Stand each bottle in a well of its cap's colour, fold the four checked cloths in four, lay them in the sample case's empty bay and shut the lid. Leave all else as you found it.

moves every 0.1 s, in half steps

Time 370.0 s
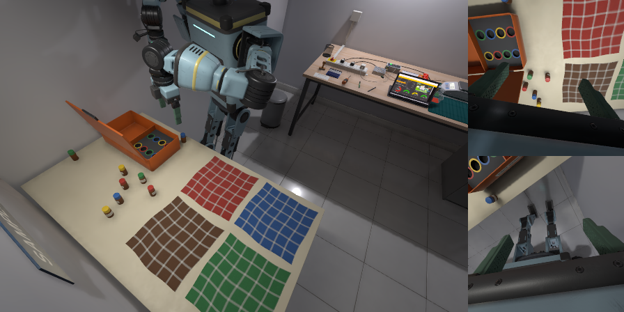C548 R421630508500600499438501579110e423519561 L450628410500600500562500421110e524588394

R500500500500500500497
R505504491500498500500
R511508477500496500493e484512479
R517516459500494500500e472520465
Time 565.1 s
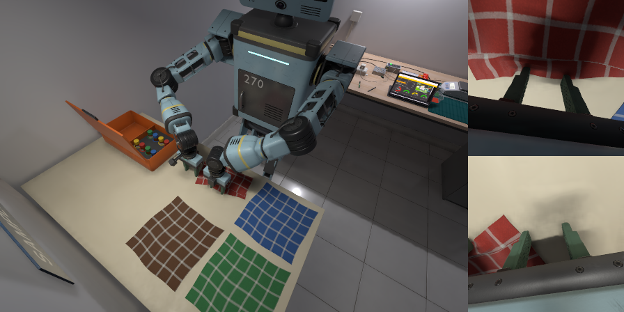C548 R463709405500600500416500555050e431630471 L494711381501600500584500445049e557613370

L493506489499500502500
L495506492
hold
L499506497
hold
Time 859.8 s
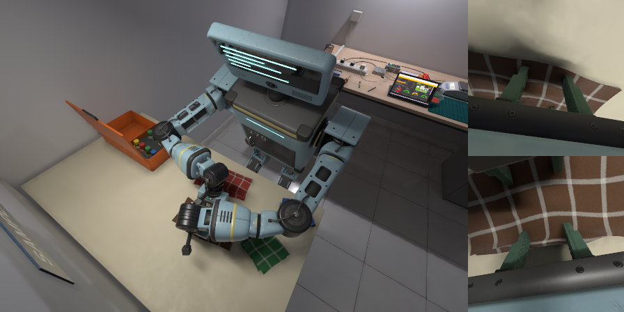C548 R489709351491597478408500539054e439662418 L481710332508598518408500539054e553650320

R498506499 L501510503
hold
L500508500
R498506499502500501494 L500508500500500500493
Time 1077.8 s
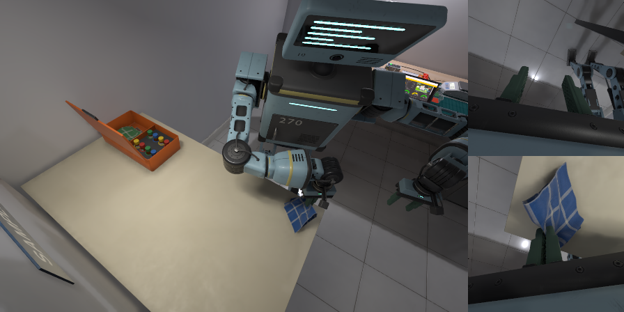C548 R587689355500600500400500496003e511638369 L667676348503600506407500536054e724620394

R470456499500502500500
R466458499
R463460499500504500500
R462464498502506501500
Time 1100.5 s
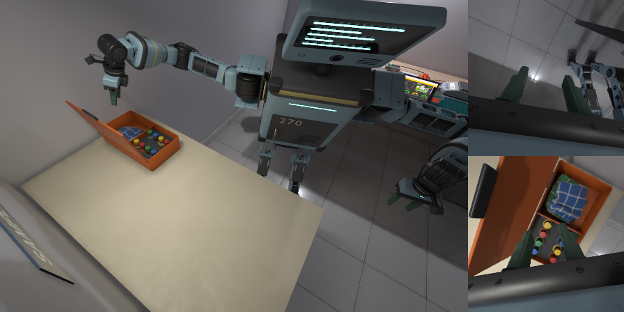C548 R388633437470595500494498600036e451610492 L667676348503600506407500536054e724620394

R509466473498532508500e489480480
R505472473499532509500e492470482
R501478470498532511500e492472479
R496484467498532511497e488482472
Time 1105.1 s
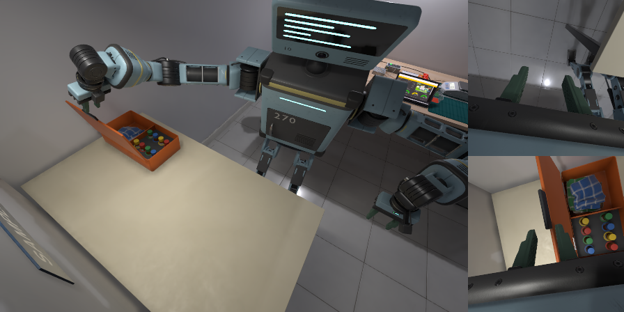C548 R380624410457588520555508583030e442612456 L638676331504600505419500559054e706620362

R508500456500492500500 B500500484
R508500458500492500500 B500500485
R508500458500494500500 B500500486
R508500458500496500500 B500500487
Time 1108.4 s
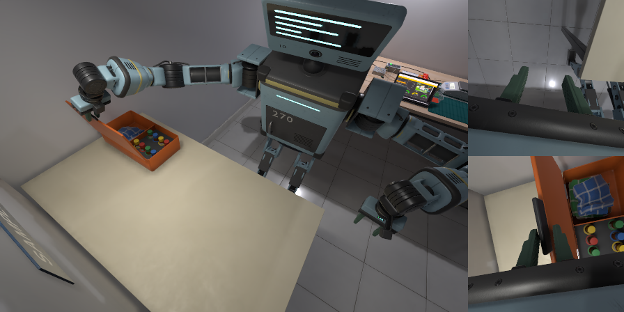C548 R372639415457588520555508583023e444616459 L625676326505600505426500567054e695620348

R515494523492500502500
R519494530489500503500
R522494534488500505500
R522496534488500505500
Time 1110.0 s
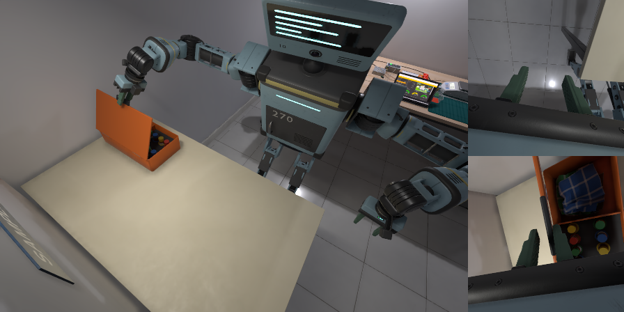C548 R391641444446583489549543576023e457608517 L625676326505600505426500567054e695620348

R521520531488498505500e540476551
R519520530486498504500
R519522530486498504500
R519524530488500505500
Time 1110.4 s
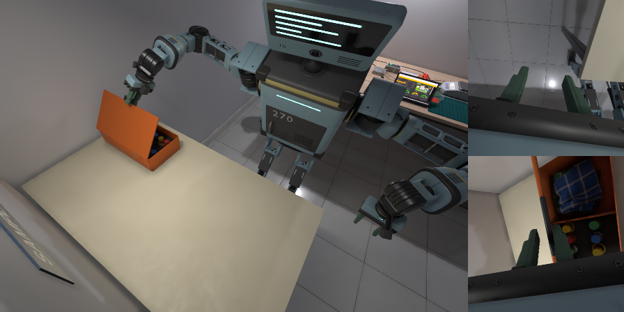C548 R395646450443580480547551572023e466602528 L625676326505600505426500567054e695620348

R519526527488498505500
R517526526488498505500
R517528526489498503500
R515530525489498503500
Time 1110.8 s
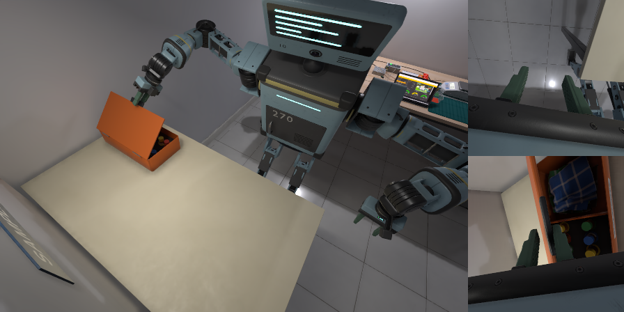C548 R399652456440575473544559567023e474599535 L625676326505600505426500567054e695620348

R515532523488498505500
R516532521488498505500
R514534520488498505500
R514536520488498505500
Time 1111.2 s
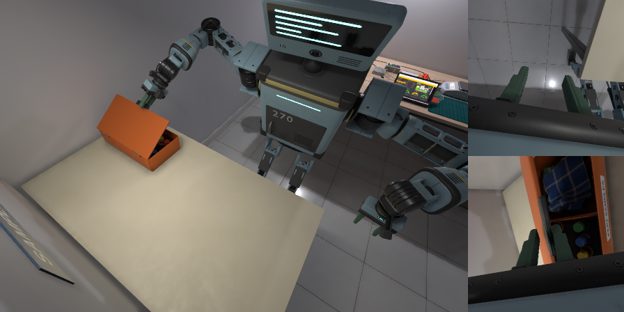C548 R402659461438571465541567562023e481598539 L625676326505600505426500567054e695620348

R512536519490498506500
R512534519490498506500
R513536517488498505500
R512536519488498505500
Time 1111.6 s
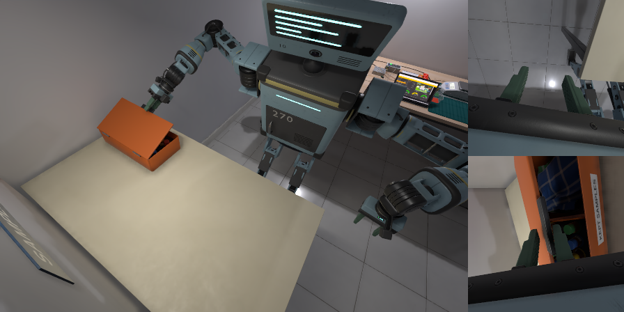C548 R405667465436565459537573557023e486602543 L625676326505600505426500567054e695620348

R511536516488498505500
R511536516488498505500
R510538515490498506500
R509536512490498506500
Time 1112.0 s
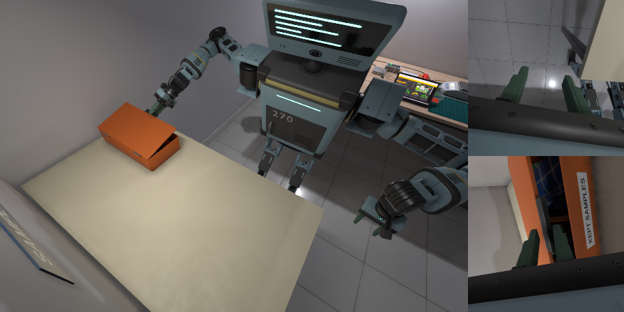C548 R407675469434558452534579551023e491611547 L625676326505600505426500567054e695620348

R507530509491498504500
R506526506494498503500
R502520504494498503500
R502516501
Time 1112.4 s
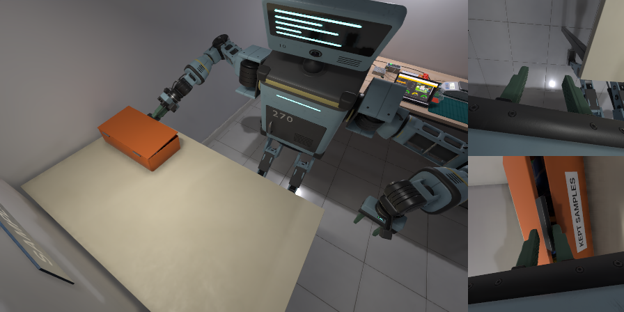C548 R408681470433553448530583546023e495620549 L625676326505600505426500567054e695620348

hold
hold
hold
hold
R500500500
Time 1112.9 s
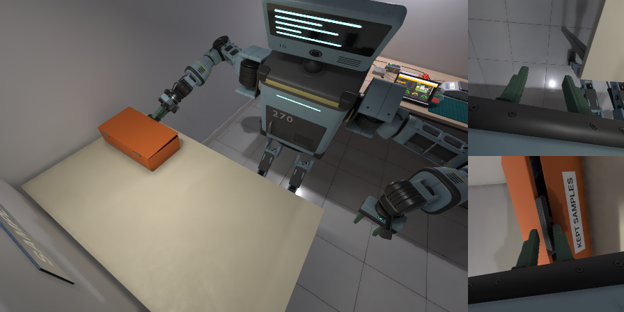C548 R409682470433553448530583546023e495621549 L625676326505600505426500567054e695620348

R500504500497500501500
R500508500
R502510501497498501500
R502510501496498502500
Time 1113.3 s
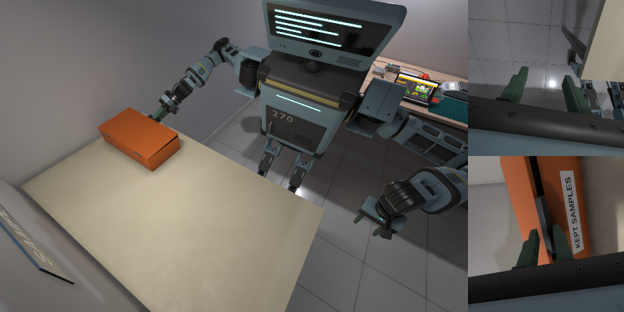C548 R409683470433551446529585544023e496623549 L625676326505600505426500567054e695620348

R502512501
R500512500499500502500
R500510500497500501500
R500510500497500501500
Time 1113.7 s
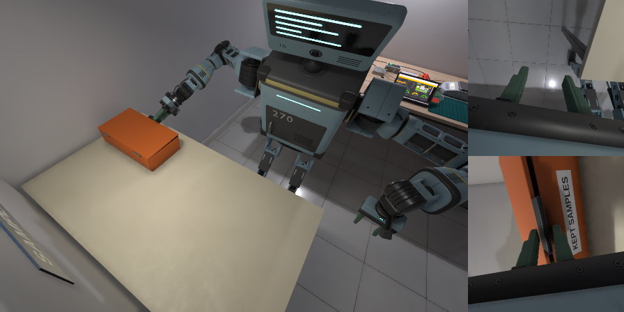C548 R409685470433549445528586543023e497626549 L625676326505600505426500567054e695620348

R499512502497500501497
R501516503
R501518503
R500514500
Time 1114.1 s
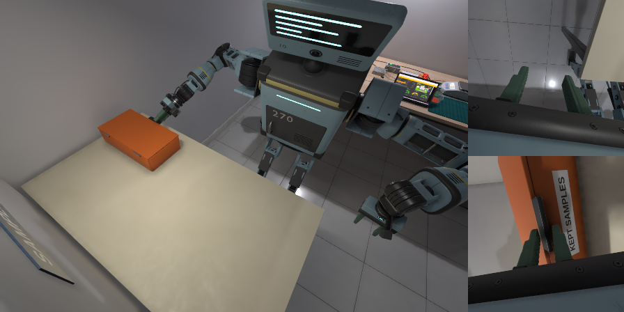C548 R409687471432548444527587541021e499629549 L626676326505600505426500567054e695620348

R500518500
R498500499501500498500
hold
hold
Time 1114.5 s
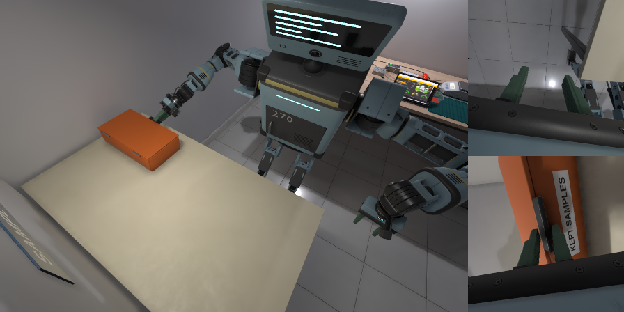C548 R409687471432547444527587541020e499630549 L625676326505600505426500567054e695620348

R500502500
hold
hold
R500502500501500498522
hold
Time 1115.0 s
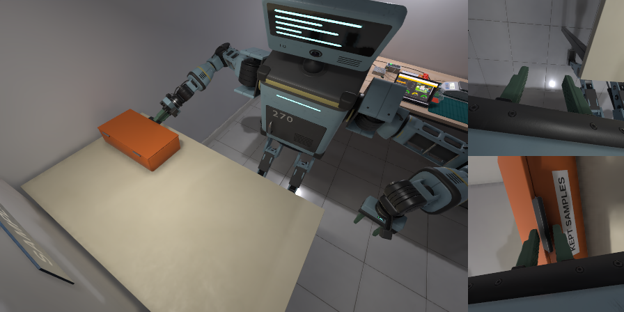C548 R409687471433548444528587541030e498629549 L625676326505600505426500567054e695620348

hold
hold
R503498502
R511494509
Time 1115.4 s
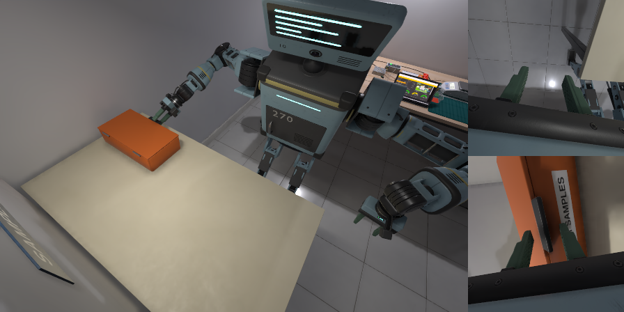C548 R409687471433548444528587542042e498629549 L625676326505600505426500567054e695620348

R522488518502500501513
R533478526
R539470532500500500518
R540462535
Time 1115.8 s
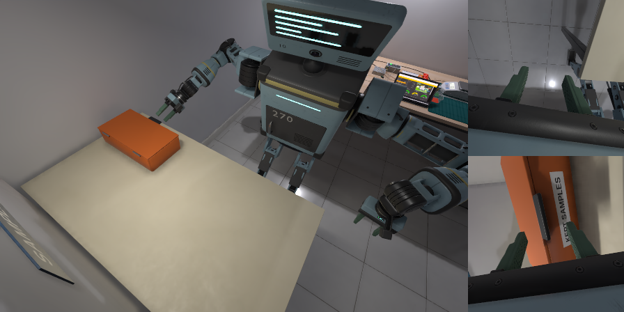C548 R415683476432549445528586542066e506623552 L625676326505600505426500567054e695620348

R539458537500500500510
R535454535
R529458529
R517476515
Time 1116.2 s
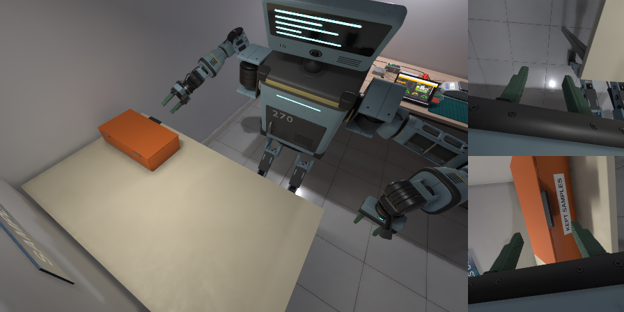C548 R423673483432549445528586542076e515610554 L625676326505600505426500567054e695620348

hold
hold
Re504512500
hold
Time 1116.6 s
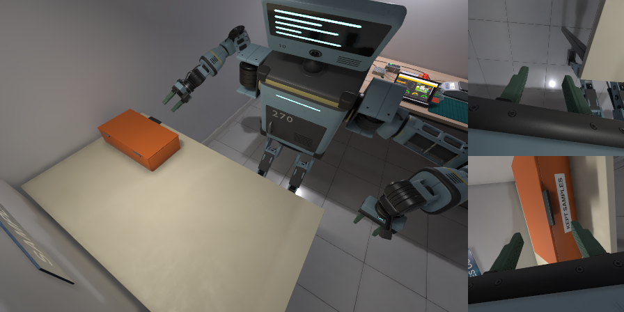C548 R424673484432549445528586542076e517610554 L625676326505600505426500567054e695620348

Re506510501
Re506512501
R500500500498500499507e506512501
R501498503
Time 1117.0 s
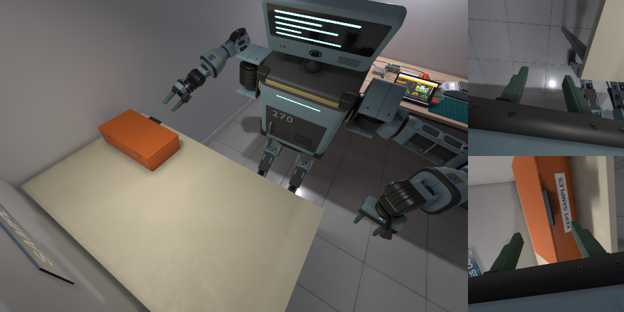C548 R424672484432548444528587542081e518612554 L625676326505600505426500567054e695620348

R503492506
R508488507
R510486506500498500500
R509486505
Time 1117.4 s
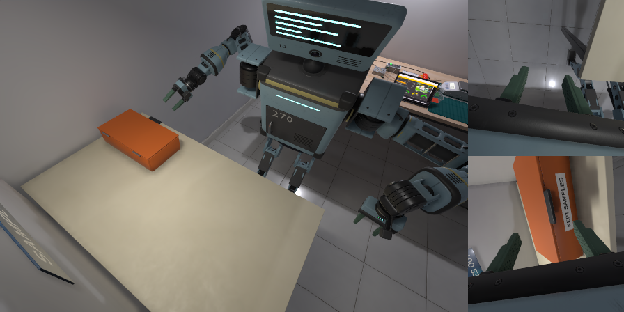C548 R425670485433548444528587542083e519607554 L625676326505600505426500567054e695620348

R503486506
R505486508e491450492
R509486505e488442488
R511480509502502501504e485426482
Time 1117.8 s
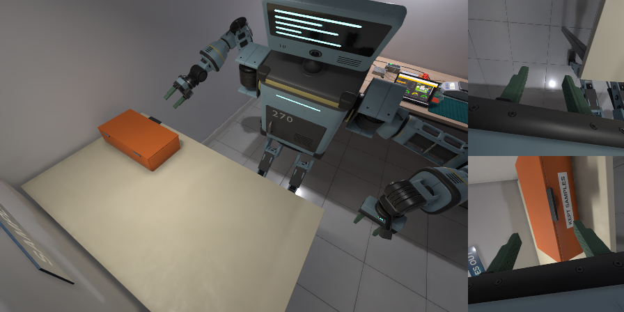C548 R427667486433549444528587542083e517598553 L625676326505600505426500567054e695620348

R514470515e479400469
R517462515499500502505e467378450
R516462512e456376432
R513464510500500500500e448386418
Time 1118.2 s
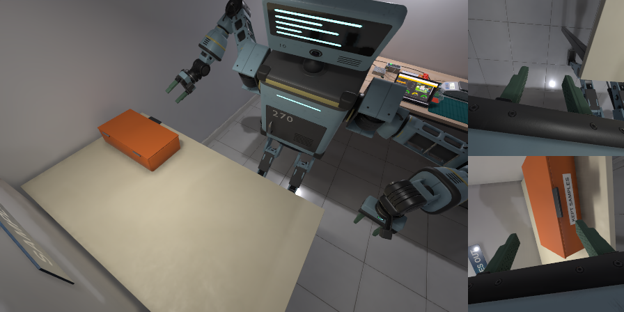C548 R430660489432548444527587542089e510573542 L625676326505600505426500567054e695620348

R511468509e445402412
R509472508e448426418
R506480506e460452437
Re479480469
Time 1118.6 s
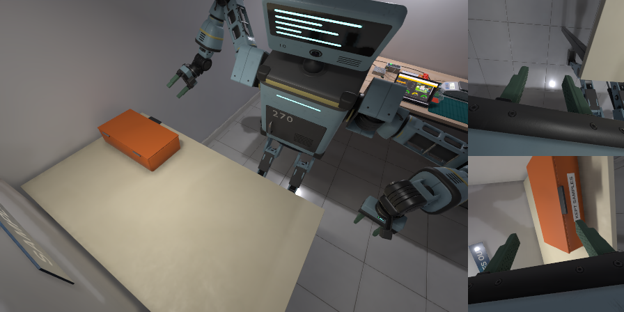C548 R432654491433549444527586542089e500557525 L625676326505600505426500567054e695620348

hold
hold
hold
hold
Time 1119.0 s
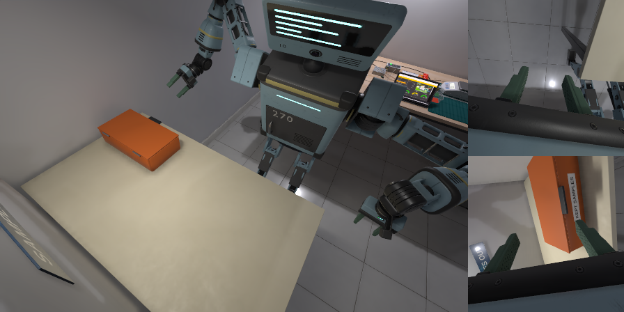C548 R432654491433548444527587542089e499556525 L625676326505600505426500567054e695620348

hold
hold
hold
hold
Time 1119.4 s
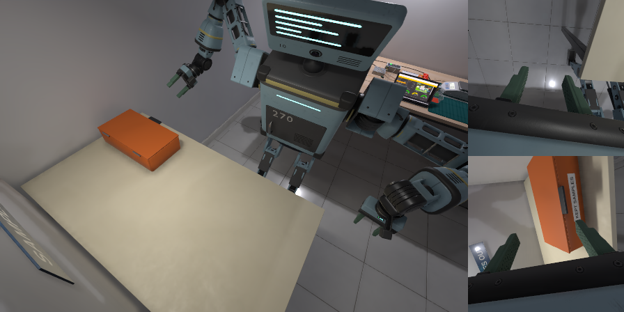C548 R432654491433548444527587542089e499556525 L625676326505600505426500567054e695620348

hold
hold
hold
hold
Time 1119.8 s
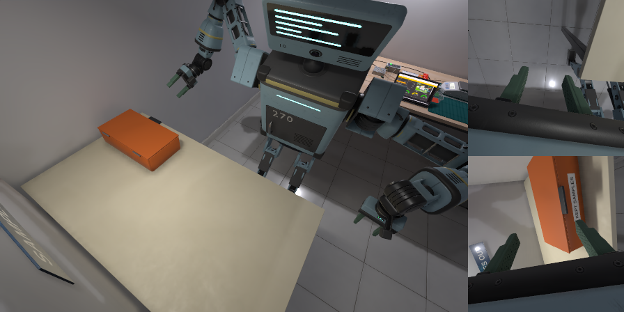C548 R432654491433548444527587542089e499556525 L625676326505600505426500567054e695620348

done
